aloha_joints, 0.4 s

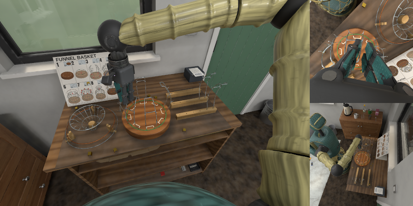R joints 123 27 76 119 -63 -79 -43, 547 40 1099, 0 0 -100, 78 62 0, 14. Torso joints 607. Base. Head -9 44. Camera 131 -13 1459, 71 -11 -70, -16 -99 0
[2.148, 0.479, 1.330, 2.076, -1.097, -1.373, -0.755, 0.12, 0.607, 0.000, 0.000, 0.000, -0.159, 0.774]

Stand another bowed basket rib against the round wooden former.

[2.169, 0.552, 1.361, 2.076, -1.069, -1.439, -0.861, 0.15, 0.607, 0.000, 0.000, 0.000, -0.159, 0.774]
